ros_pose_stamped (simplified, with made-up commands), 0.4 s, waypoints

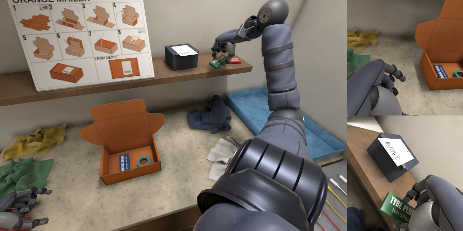R 371 -639 1226, 17 -18 -97, 97 -12 20, 22, tips 16 22 124, 15 72 125, 6 45 62, -10 43 56, -22 42 51. L 490 80 972, -26 -64 -72, -93 37 0, 47, tips 15 -4 125, 16 -88 126, 6 -44 74, -10 -41 66, -22 -39 60. Base. Head -48 42. Camera 106 -63 1467, 50 -55 -67, -74 -67 0
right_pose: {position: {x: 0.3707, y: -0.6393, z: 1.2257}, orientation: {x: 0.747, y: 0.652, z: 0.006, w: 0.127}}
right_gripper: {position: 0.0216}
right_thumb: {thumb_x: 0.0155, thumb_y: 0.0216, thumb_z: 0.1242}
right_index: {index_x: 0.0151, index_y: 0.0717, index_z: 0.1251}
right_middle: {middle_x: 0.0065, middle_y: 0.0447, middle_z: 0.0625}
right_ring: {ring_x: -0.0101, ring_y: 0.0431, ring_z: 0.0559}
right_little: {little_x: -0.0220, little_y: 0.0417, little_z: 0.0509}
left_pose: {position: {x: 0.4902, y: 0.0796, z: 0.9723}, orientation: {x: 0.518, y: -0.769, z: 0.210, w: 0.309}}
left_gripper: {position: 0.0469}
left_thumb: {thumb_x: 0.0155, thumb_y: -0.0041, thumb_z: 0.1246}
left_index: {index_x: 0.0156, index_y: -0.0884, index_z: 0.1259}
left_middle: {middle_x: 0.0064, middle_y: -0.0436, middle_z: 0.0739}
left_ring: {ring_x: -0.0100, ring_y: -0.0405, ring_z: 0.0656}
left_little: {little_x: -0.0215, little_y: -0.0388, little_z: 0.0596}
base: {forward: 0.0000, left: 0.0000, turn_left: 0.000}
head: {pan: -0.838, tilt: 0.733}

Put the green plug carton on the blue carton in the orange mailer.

right_pose: {position: {x: 0.3657, y: -0.5129, z: 1.1325}, orientation: {x: 0.610, y: 0.777, z: 0.043, w: 0.150}}
right_gripper: {position: 0.0066}
right_thumb: {thumb_x: 0.0162, thumb_y: 0.0300, thumb_z: 0.1226}
right_index: {index_x: 0.0160, index_y: 0.0637, index_z: 0.1241}
right_middle: {middle_x: 0.0065, middle_y: 0.0447, middle_z: 0.0624}
right_ring: {ring_x: -0.0102, ring_y: 0.0436, ring_z: 0.0555}
right_little: {little_x: -0.0216, little_y: 0.0419, little_z: 0.0511}
left_pose: {position: {x: 0.4904, y: 0.0798, z: 0.9720}, orientation: {x: 0.519, y: -0.769, z: 0.209, w: 0.309}}
left_gripper: {position: 0.0471}
left_thumb: {thumb_x: 0.0154, thumb_y: -0.0042, thumb_z: 0.1246}
left_index: {index_x: 0.0158, index_y: -0.0884, index_z: 0.1258}
left_middle: {middle_x: 0.0064, middle_y: -0.0437, middle_z: 0.0737}
left_ring: {ring_x: -0.0100, ring_y: -0.0406, ring_z: 0.0650}
left_little: {little_x: -0.0213, little_y: -0.0388, little_z: 0.0597}
base: {forward: 0.0001, left: 0.0000, turn_left: 0.000}
